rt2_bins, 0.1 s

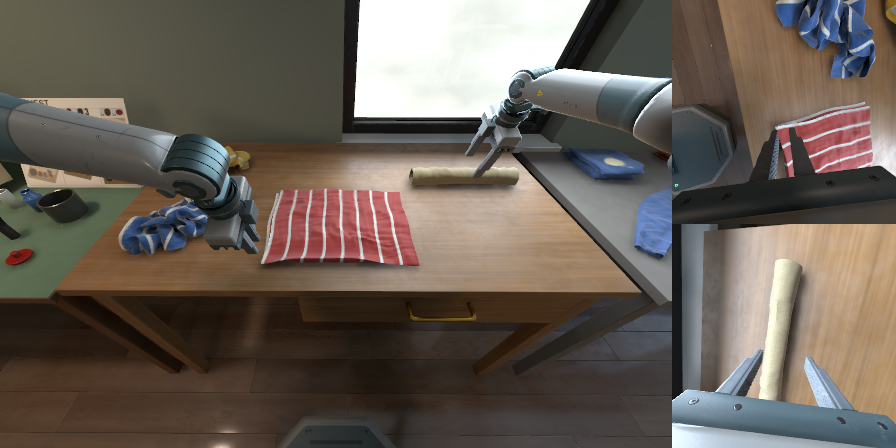R 826 -431 903, 31 0 -95, -95 0 -31, 76. L 508 190 890, 28 0 -96, 96 0 28, 20. Base. Head 0 45. Camera 137 -1 1330, 70 0 -71, 0 -100 0

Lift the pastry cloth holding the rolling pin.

0 133 128 117 128 128 128 103 128 128 128 128 128 128 216 128 128 128 128 128
